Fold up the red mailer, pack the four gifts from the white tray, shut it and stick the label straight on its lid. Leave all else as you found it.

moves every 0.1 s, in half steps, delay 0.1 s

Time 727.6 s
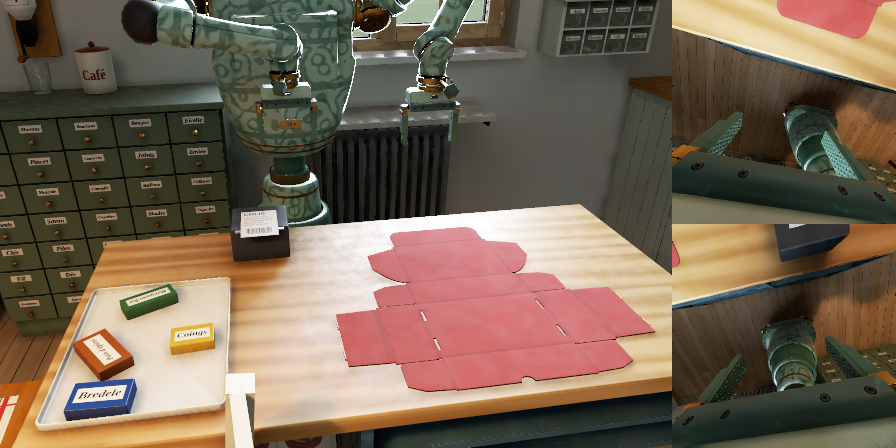C527 R469605565499600501402499482110e400534550 L554610574500600500402500482110e582503616

hold
B501503500
B503509500
L502500501 B506518500
R504500500 B510528499
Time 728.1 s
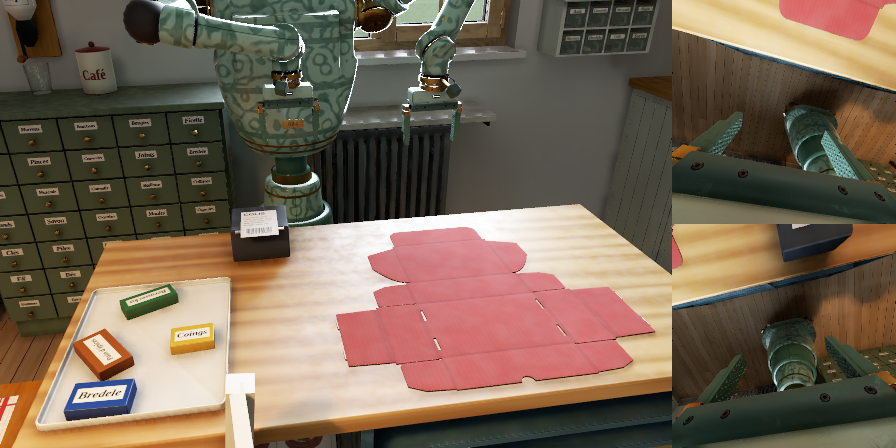C527 R471605565499600500402499482110e402534550 L556610574501600499402500482110e584503616

B513537499
B515544499
B517550499
B519555499
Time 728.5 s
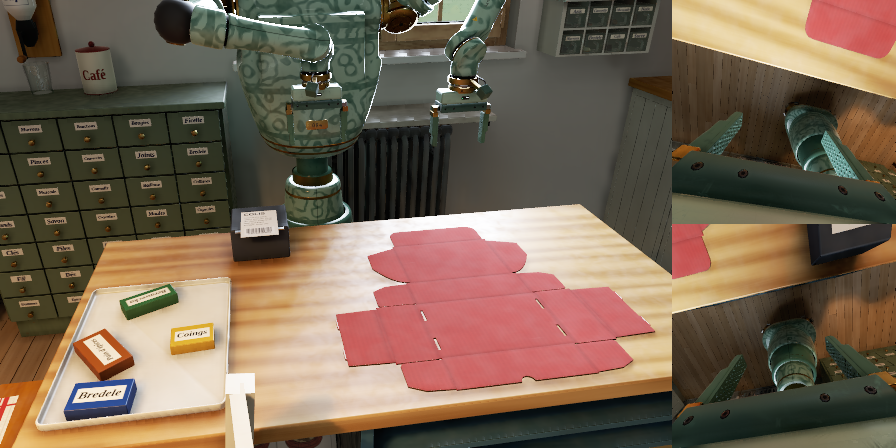C527 R492605561499600501402499483110e424534546 L577610570500600500402500482110e606503612

B520559499
B521562499
B522564499
B522562499
